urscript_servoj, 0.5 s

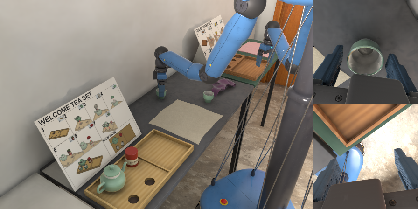R joints 24 0 114 0 -112 -24, 401 -361 121, 4 -2 -100, 0 -100 2, 94. L joints 12 17 80 0 -97 51, 529 310 49, 0 0 -100, 89 -46 0, 74. Torso joints 746. Base. Camera -683 1070 863, 72 -44 -54, -51 -86 1
servoj([0.4241, 0.0021, 1.9929, -0.0015, -1.9509, -0.4251]) # right
rq_move(0) # right
servoj([0.2063, 0.2890, 1.3978, 0.0004, -1.6854, 0.8904]) # left
rq_move(53) # left
set_torso([0.746])
set_base([0.000, 0.000, 0.0000])

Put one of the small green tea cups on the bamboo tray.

servoj([0.2060, 0.2890, 1.3844, 0.0001, -1.6712, 0.8816]) # left
rq_move(126) # left
set_base([0.000, 0.000, -0.0001])
